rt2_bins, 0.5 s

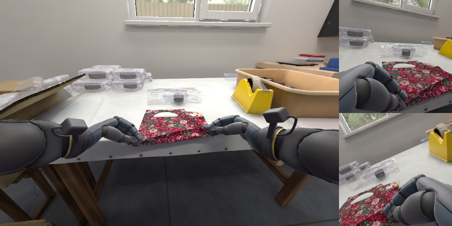R 528 -153 788, 41 79 -46, 88 -47 -1, 0, tips 18 40 106, 26 42 107, 7 42 107. L 524 57 775, 8 -74 -67, -99 1 -13, 0, tips 16 -36 107, 26 -42 107, 7 -42 107. Head -6 27. Camera 262 -9 989, 88 -9 -46, -10 -100 0

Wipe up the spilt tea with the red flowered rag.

0 128 128 128 128 128 128 255 128 128 128 128 128 128 128 128 128 128 128 128 128 128 128 255 128 128 128 128 128 128 128 128 128 128 128
